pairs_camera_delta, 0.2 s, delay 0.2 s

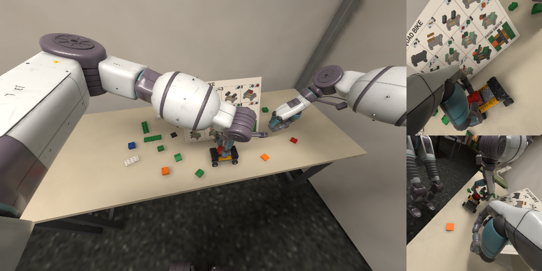R 347 -28 641, 0 63 78, -99 13 -10, 0, tips 23 49 132, 29 67 135, 9 55 79. L 79 68 629, -14 78 62, 16 63 -76, 14, tips 25 -34 134, 26 -80 136, 9 -56 79. Base. Head 6 51. Camera 604, 0 -63 -77

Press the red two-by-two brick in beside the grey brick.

R: position x=-1 y=-1 z=-1 rotation rx=+0.1 ry=+0.0 rz=+0.0 thumb thumb_x=+3 thumb_y=+11 thumb_z=-5 index index_x=+1 index_y=-12 index_z=-6 middle middle_x=+0 middle_y=+1 middle_z=+2 | L: position x=+0 y=+1 z=+3 rotation rx=+0.2 ry=+0.1 rz=-0.1 grip=-14 thumb thumb_x=+1 thumb_y=-13 thumb_z=-5 index index_x=+2 index_y=+14 index_z=-7 middle middle_x=+0 middle_y=+0 middle_z=+0 | base forward=+0 left=+0 turn_left=+0.0
